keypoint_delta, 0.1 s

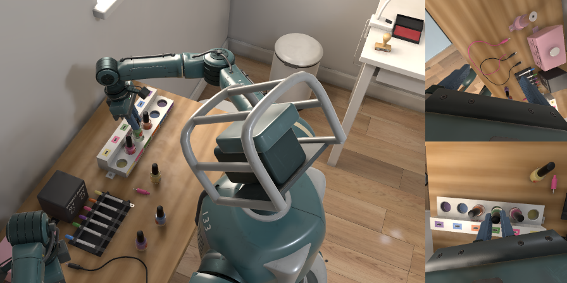R -178 1136 968, 30 95 -4, -10 -1 -99, 18. L -281 990 415, 1 100 0, -42 0 91, 110. Base. Camera 1234, 4 78 62, 100 -5 0

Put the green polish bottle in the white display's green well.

R500501500501500482505500518 L500500500 B500500500
